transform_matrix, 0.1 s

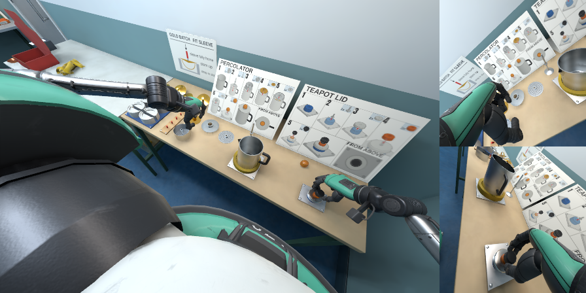R 417 -202 864, 0 0 -100, 64 77 0, 23, tips 15 28 124, 24 66 125, 6 66 125, -9 40 60, -21 40 55. L 373 327 1012, 1 0 -100, -100 0 -1, 20, tips 16 -22 107, 17 -71 107, 6 -44 74, -10 -40 66, -22 -39 60. Base. Head 31 54. Camera 69 38 1432, 49 30 -82, 51 -86 -1
right matrix: -0.770 0.638 -0.004 0.417 0.638 0.770 0.001 -0.202 0.003 -0.002 -1.000 0.864; gripper: 0.023; thumb: 0.015 0.028 0.124; index: 0.024 0.066 0.125; middle: 0.006 0.066 0.125; ring: -0.009 0.040 0.060; little: -0.021 0.040 0.055
left matrix: -0.004 -1.000 0.014 0.373 -1.000 0.004 0.003 0.327 -0.003 -0.014 -1.000 1.012; gripper: 0.020; thumb: 0.016 -0.022 0.107; index: 0.017 -0.071 0.107; middle: 0.006 -0.044 0.074; ring: -0.010 -0.040 0.066; little: -0.022 -0.039 0.060
base: 0.000 0.000 0.000
head: 0.538 0.947

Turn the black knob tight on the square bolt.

right matrix: -0.452 0.892 -0.003 0.416 0.892 0.452 0.002 -0.201 0.003 -0.002 -1.000 0.862; gripper: 0.009; thumb: 0.016 0.037 0.121; index: 0.023 0.060 0.124; middle: 0.006 0.061 0.124; ring: -0.010 0.040 0.057; little: -0.021 0.040 0.053
left matrix: -0.004 -1.000 0.014 0.373 -1.000 0.004 0.003 0.327 -0.003 -0.014 -1.000 1.013; gripper: 0.021; index: 0.016 -0.071 0.107; middle: 0.006 -0.044 0.075; little: -0.021 -0.039 0.059
